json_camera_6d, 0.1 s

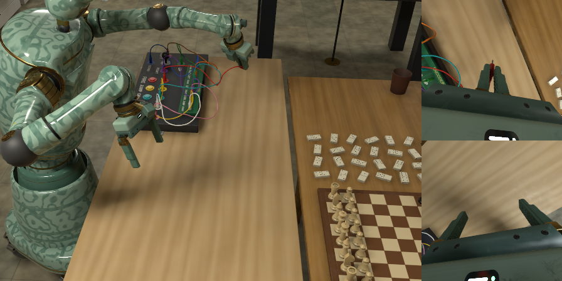R -171 27 1364, 31 84 45, -44 55 -71, 110. L 120 -276 1854, 29 51 81, 76 39 -52, 10. Base. Camera 1840, 1 -80 -60
{"right": {"position": [-0.171, 0.027, 1.364], "rotation": [0.845, -0.021, -0.534, -0.437, 0.547, -0.714], "gripper": 0.110}, "left": {"position": [0.120, -0.276, 1.854], "rotation": [0.583, -0.766, 0.270, 0.758, 0.393, -0.521], "gripper": 0.010}, "base": [0.000, 0.000, 0.000]}

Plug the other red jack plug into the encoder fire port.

{"right": {"position": [-0.171, 0.027, 1.364], "rotation": [0.845, -0.021, -0.534, -0.437, 0.547, -0.714], "gripper": 0.110}, "left": {"position": [0.097, -0.290, 1.869], "rotation": [0.424, -0.783, 0.456, 0.893, 0.278, -0.353], "gripper": 0.000}, "base": [0.000, 0.000, 0.000]}
